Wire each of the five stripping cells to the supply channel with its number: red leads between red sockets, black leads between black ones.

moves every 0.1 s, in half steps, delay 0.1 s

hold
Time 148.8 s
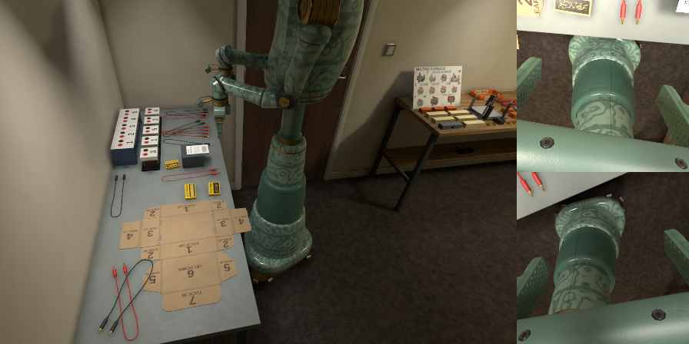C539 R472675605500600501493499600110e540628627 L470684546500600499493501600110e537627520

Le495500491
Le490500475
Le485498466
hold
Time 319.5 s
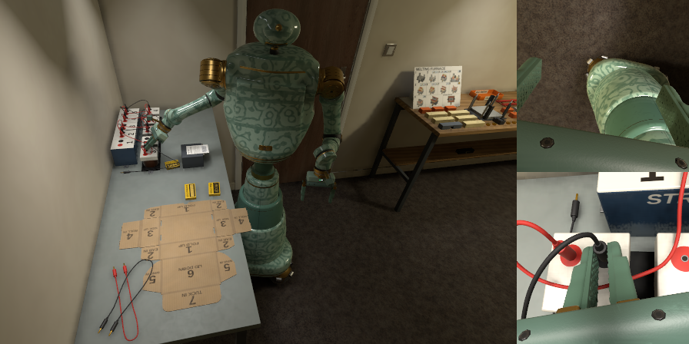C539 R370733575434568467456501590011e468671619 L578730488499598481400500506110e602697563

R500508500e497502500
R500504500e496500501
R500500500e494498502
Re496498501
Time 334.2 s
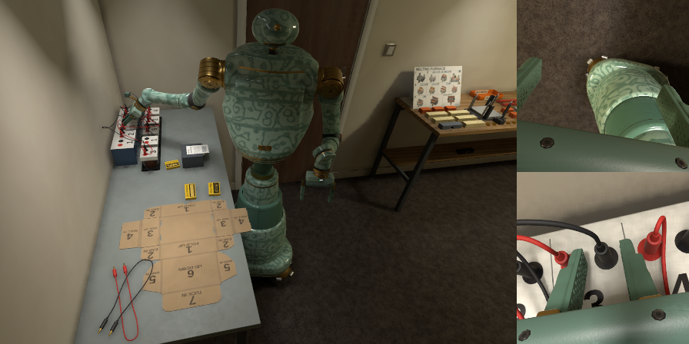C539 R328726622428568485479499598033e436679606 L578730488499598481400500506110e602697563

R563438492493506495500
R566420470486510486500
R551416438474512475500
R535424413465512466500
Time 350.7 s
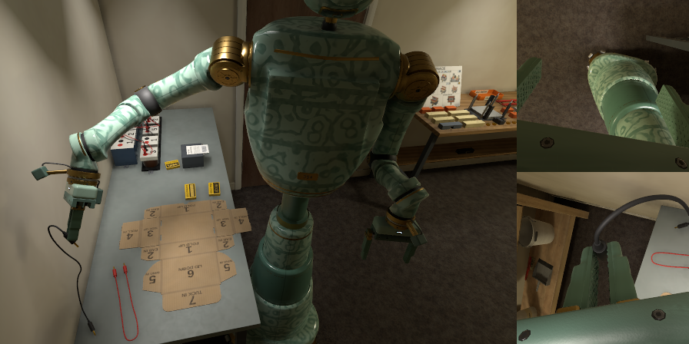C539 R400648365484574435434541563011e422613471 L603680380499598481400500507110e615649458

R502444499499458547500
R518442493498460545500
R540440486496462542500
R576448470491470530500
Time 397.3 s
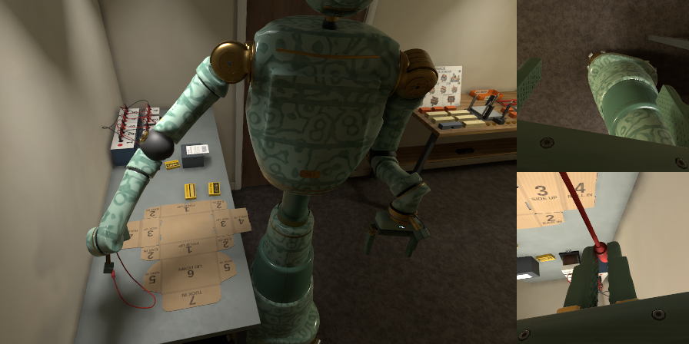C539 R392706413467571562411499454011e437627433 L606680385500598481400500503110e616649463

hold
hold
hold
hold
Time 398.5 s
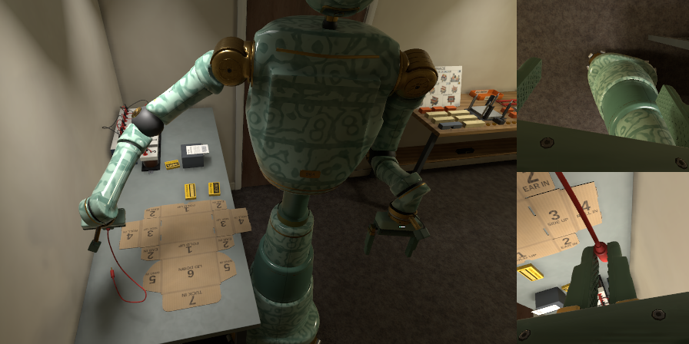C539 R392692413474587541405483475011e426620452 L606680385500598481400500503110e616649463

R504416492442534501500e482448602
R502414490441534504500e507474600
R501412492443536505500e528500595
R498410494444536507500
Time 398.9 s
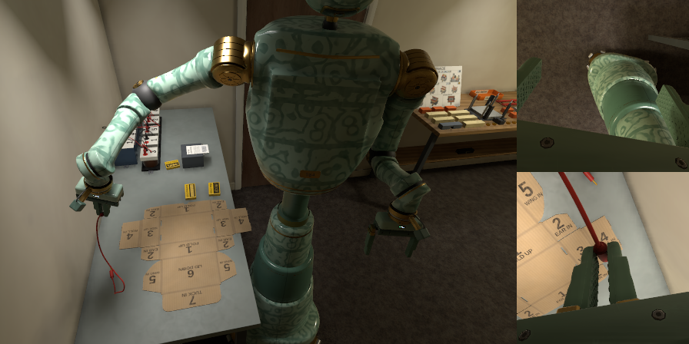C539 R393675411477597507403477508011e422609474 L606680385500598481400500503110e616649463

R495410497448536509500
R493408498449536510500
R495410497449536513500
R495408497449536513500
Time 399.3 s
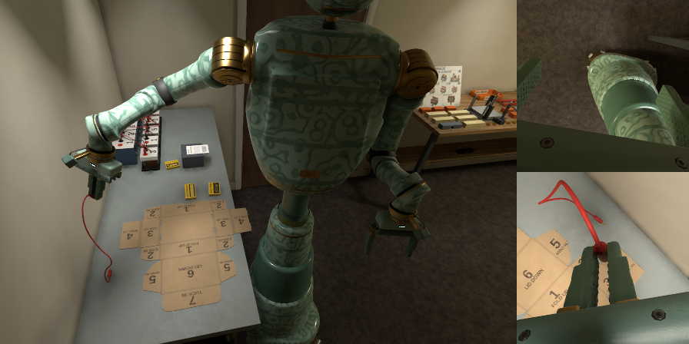C539 R393656410469593477410480540011e431613489 L606680385500598481400500503110e616649463

R495406497448534512500
R500406487448530512500e553544514
R524416457459516507500e521532488
R552430422476500502500
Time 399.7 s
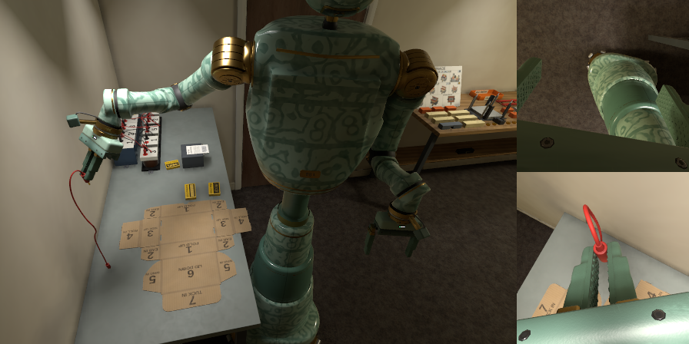C539 R393637408455577455423492564011e442621496 L606680385500598481400500503110e616649463

R572442398489486499500
R580454392495478497500
R581468391496478495500
R583480389497484497500
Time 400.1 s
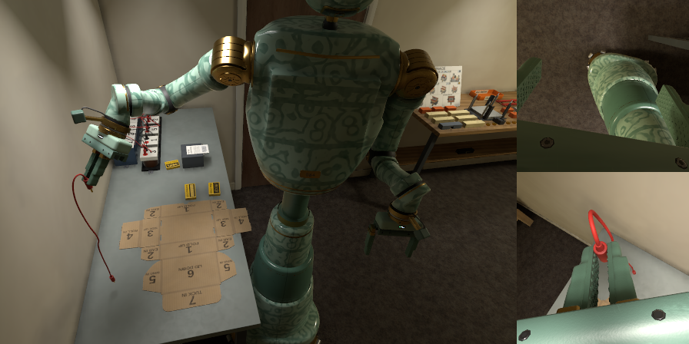C539 R408626387461573445417498556011e433618485 L606680385500598481400500503110e616649463

R584490388497492497500
R581496393
R563498416499502498500
R540498444
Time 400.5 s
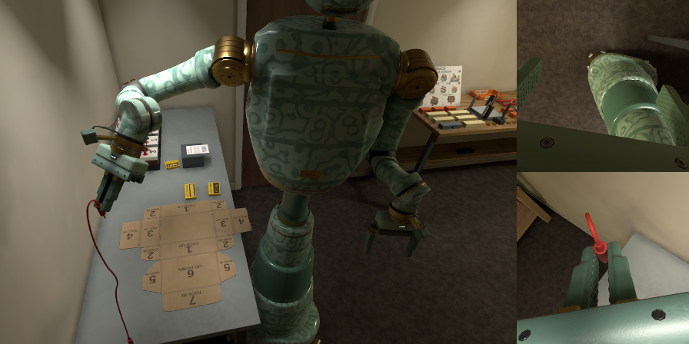C539 R424624365464573442415499552011e417605464 L606680385500598481400501503110e616649463

R518498475499502498500
hold
R501500502
hold
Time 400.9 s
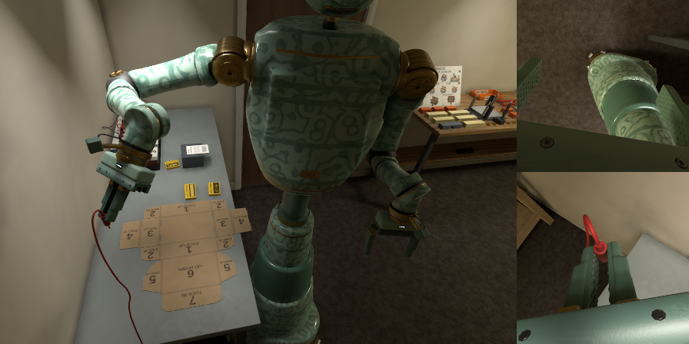C539 R428624360464573442416500554011e413595454 L606680385500598481400500503110e616649463

hold
hold
hold
R499498498
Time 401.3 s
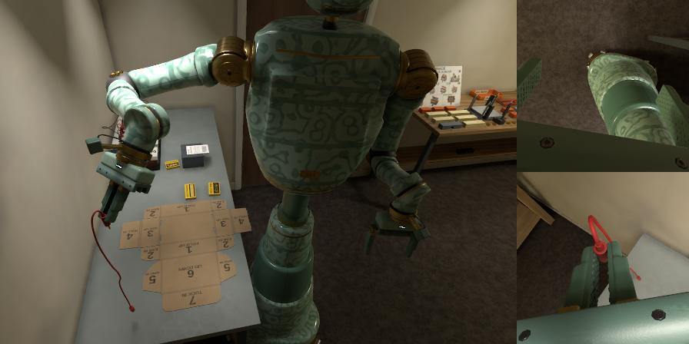C539 R428624360464573442415500553011e413595454 L606680385500598481400500503110e616649463

hold
hold
hold
hold
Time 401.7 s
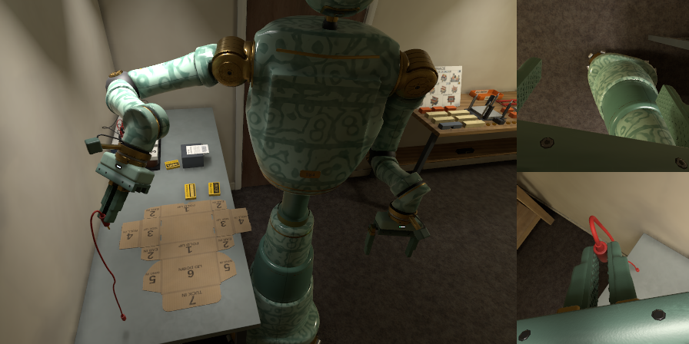C539 R428624360464573442415500553011e413595454 L606680385500598481400500503110e616649463

hold
B497499500
B492498499
B487496499
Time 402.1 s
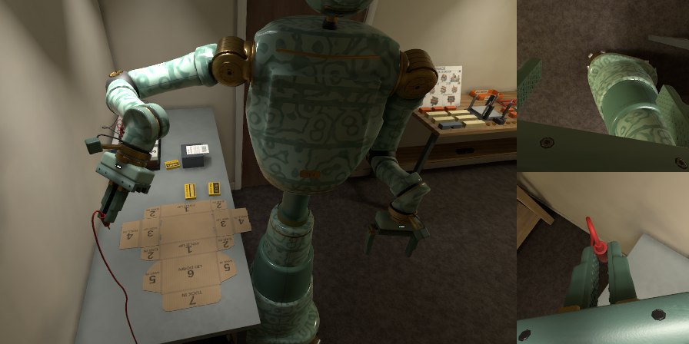C539 R428624360464573442416500553011e413595454 L606680385500598481400500503110e616649464

R499498506500500500500 B482494499
B478493499
B473492498
B469491498
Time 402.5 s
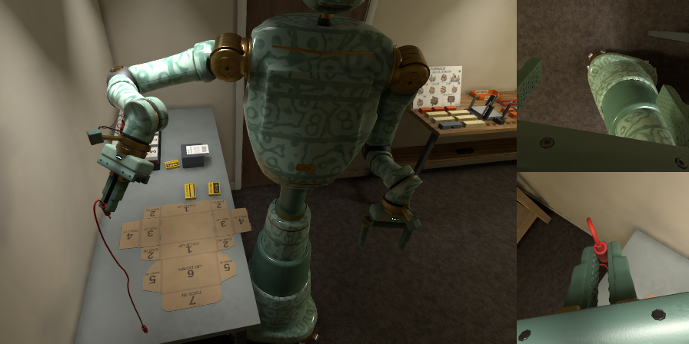C539 R425624369463573442416500554011e411595462 L603680393500598481400500504110e614649470

B465489498
B461488498
B457487498
B455486498
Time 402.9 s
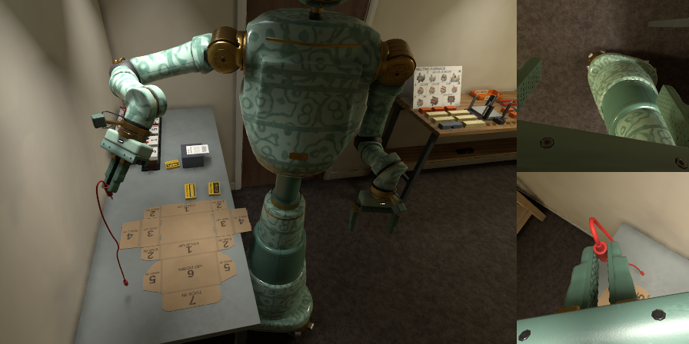C539 R421624385463573443416500554011e407595477 L599680408500598481400500504110e610649485

B452485497
B449485497
B448485497
B447484497
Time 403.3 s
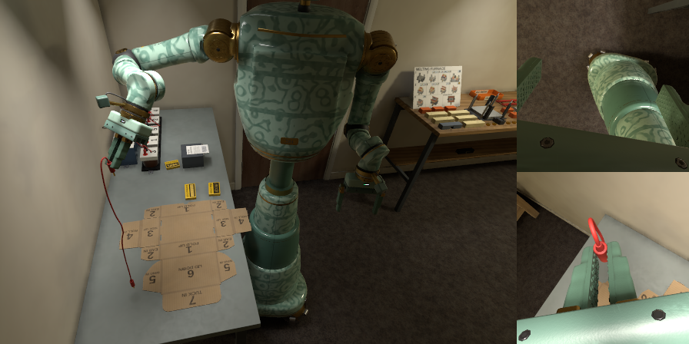C539 R414624407463573443416500555011e402595498 L593680429499598481400500505110e605649504

R501498502 B445483496
B444483496
B444483497
B445483497
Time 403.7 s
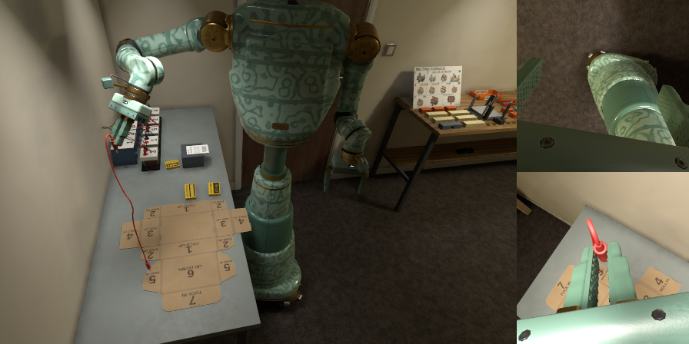C539 R408624432462573443417500556011e396595523 L586680452499598481400500506110e599649527

B446484497
B447484497
B449484497
B451485497
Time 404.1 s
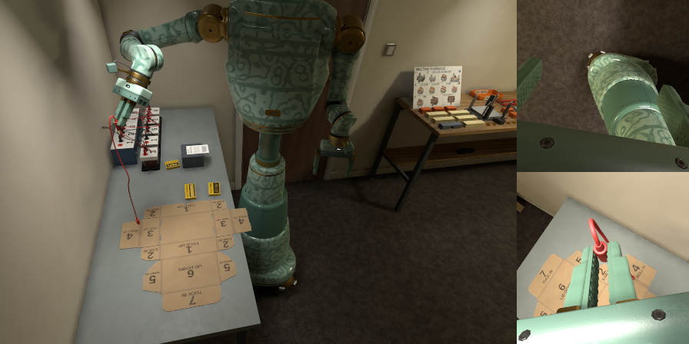C539 R401624456462573444418500557011e391595548 L580680474499598481400500507110e594649550

B453486497
B455487497
B459488498
B463489498
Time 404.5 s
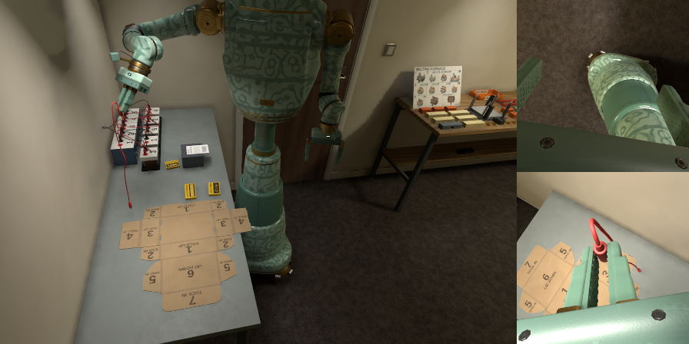C539 R396624477461573444418500557011e386595569 L575680494499598481400500508110e589649570

B467490498
B471491498
B475492499
B479493499
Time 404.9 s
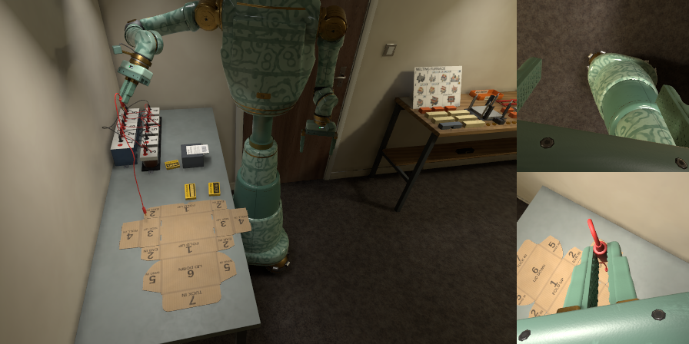C539 R392624491461573444418500558011e383595585 L572680508499598481400500508110e586649584

B484495499
B489497499
hold
hold
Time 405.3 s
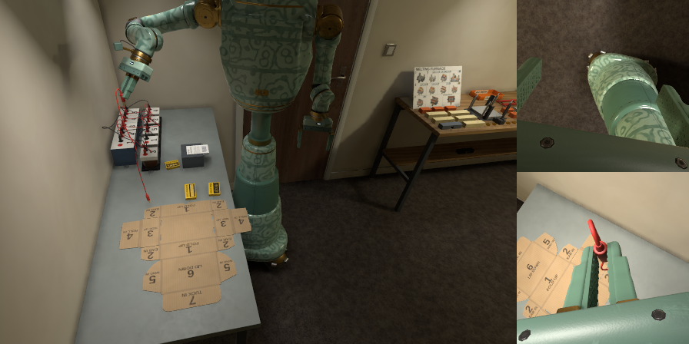C539 R391624498461573444418500558011e381595592 L570680514499598480400501509110e584649591

hold
hold
hold
hold
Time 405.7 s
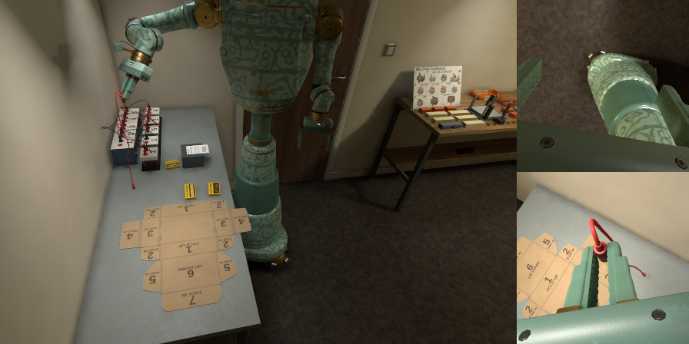C539 R391624497461573444419500558011e381595593 L570680513499598481400500509110e584649591

hold
hold
hold
R495524522500504500500
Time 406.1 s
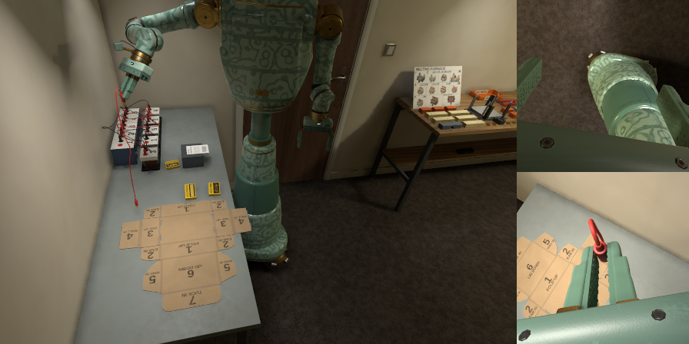C539 R391624498461573444418500558011e381595593 L570680513499598481400500509110e584649591

R489550547500510500500
R484576572498516501500
R480590586498520501500
R476598591500522503500
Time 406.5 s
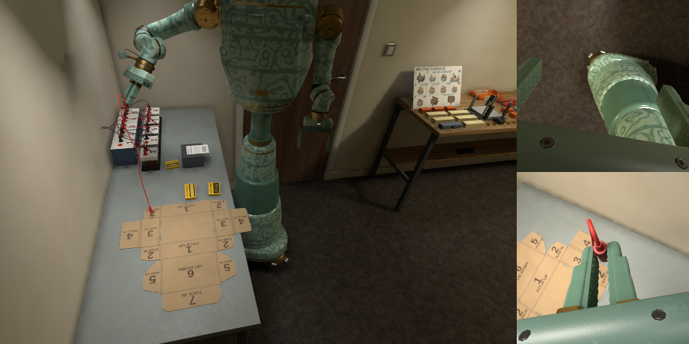C539 R388636508456573447423501564011e386604602 L570680513499598481400500509110e584649591

R476598591500524503500
R479598592501522502500e560528587
R479600592500522500500e558516581
R477600593498522501500e558512571
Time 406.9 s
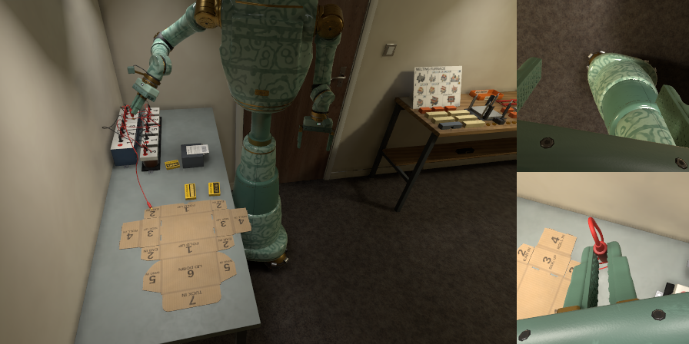C539 R383657528448572455435500576011e399615622 L570680513499598481400500509110e584649591

R477598593498522501500e559510563
R479596592500522500500e557510552
R481596590500520500500e554510541
R477596593500520503500e552510535
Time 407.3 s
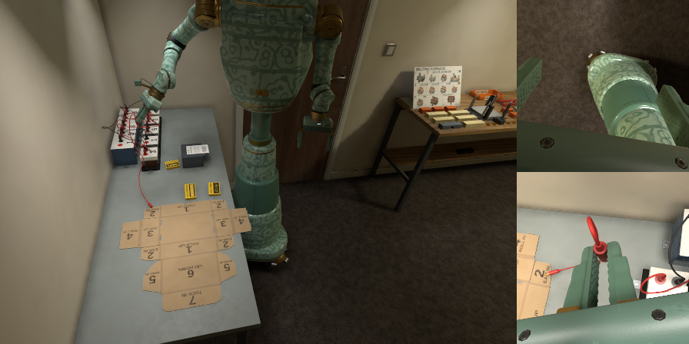C539 R378678547441572463447500585011e411617635 L570680513499598481400500509110e584649591

R477594596500520503500e550510529
R475590600500520500500e547512523
R474586601500520500500e544512519
R472582602500520500500e540516511
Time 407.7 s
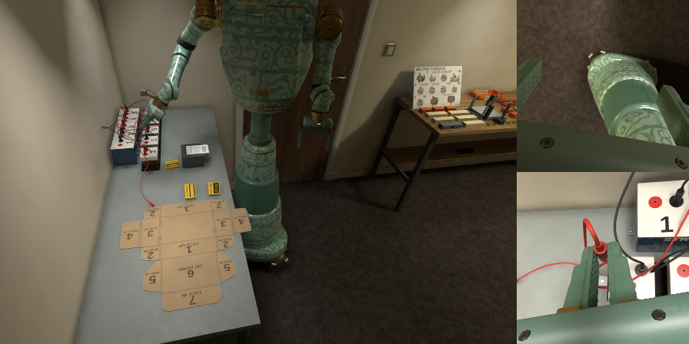C539 R373698567436571472460500592011e422620642 L570680513499598481400500509110e584649591

R474584601500520500500e540522501
R474590595498520501500e540532489
R477592586500518503500e535542474
R485578558501514502500
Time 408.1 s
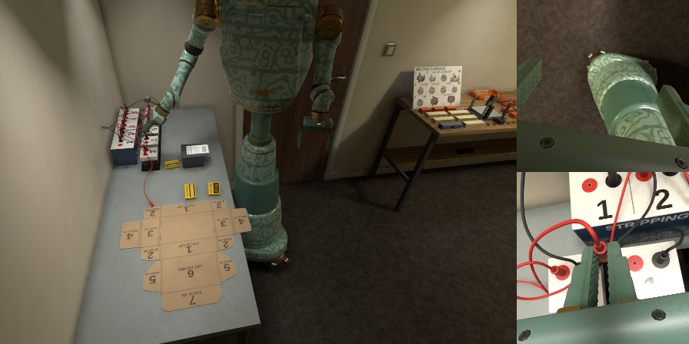C539 R367716588432570480473501596011e430624642 L570680513499598481400500509110e584649591

R493558526
R498530507500504500500
hold
hold
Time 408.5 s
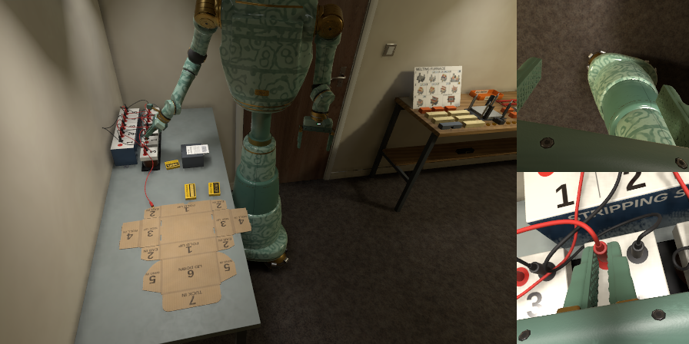C539 R366727594431570484478500598011e434632636 L570680513499598481400500509110e584649591

hold
R496506495
R495512494
R496512495
